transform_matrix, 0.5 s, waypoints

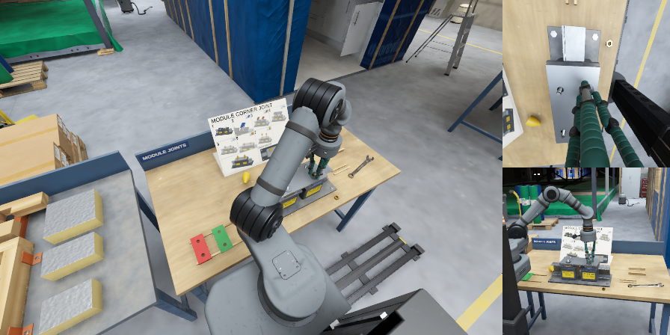R 370 -374 960, -1 -1 -100, -70 -71 1, 27. Base. Camera 9 132 1638, 58 -31 -76, -47 -88 0
matrix: 0.714 -0.700 -0.010 0.370 -0.700 -0.714 -0.006 -0.374 -0.003 0.012 -1.000 0.960; gripper: 0.027
base: 0.000 0.000 0.000

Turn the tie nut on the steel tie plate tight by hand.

matrix: 0.949 0.316 -0.006 0.369 0.316 -0.949 -0.003 -0.374 -0.007 0.001 -1.000 0.960
